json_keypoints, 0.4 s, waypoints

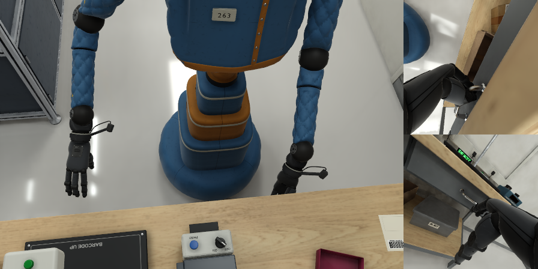R 391 -512 46, 34 -6 -94, 92 -19 34, 96, tips 17 -13 122, 29 106 123, 6 107 124, -18 107 121. L 569 108 49, 84 -52 -14, 12 -8 99, 0, tips 17 -40 124, 24 -53 125, 6 -51 125, -13 -56 121. Camera 837 -227 1208, -44 9 -89, 11 99 5
{"right": {"points": [350.2, -504.2, 158.3, 337.4, -500.8, 25.6, 444.0, -523.0, 65.5], "thumb": [16.8, -12.8, 121.9], "index": [29.1, 106.0, 123.5], "middle": [5.6, 107.4, 124.3], "ring": [-18.0, 106.8, 121.1]}, "left": {"points": [468.1, 170.5, 66.3, 570.2, 107.1, 59.2, 567.8, 108.6, 39.4], "thumb": [17.0, -40.4, 124.0], "index": [24.0, -53.1, 124.9], "middle": [5.6, -51.3, 124.7], "ring": [-13.3, -55.6, 121.5]}}

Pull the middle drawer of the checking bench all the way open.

{"right": {"points": [350.3, -504.2, 158.1, 337.4, -500.8, 25.5, 444.1, -522.9, 65.3], "thumb": [16.8, -12.7, 121.9], "index": [29.1, 105.9, 123.5], "middle": [5.6, 107.8, 124.5]}, "left": {"points": [466.0, 170.1, 65.3, 568.2, 106.6, 58.5, 565.7, 108.1, 38.6], "thumb": [22.5, -76.3, 102.6], "index": [21.9, -32.9, 113.6], "middle": [5.6, -39.6, 117.8], "ring": [-13.3, -49.2, 118.6]}}
